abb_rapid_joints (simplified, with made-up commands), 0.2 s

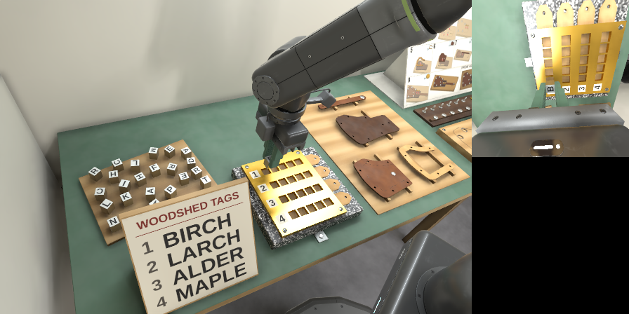R joints -4 38 102 0 40 119, 485 -35 80, 0 0 -100, -90 43 0, 17. Torso joints 481. Base. Camera 300 381 554, 37 -57 -74, -76 -64 10
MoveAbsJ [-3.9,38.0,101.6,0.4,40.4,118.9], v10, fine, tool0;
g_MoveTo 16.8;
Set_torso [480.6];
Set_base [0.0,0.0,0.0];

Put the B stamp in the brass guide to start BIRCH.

MoveAbsJ [-3.9,38.0,101.4,0.4,40.6,118.9], v10, fine, tool0;
g_MoveTo 0.0;
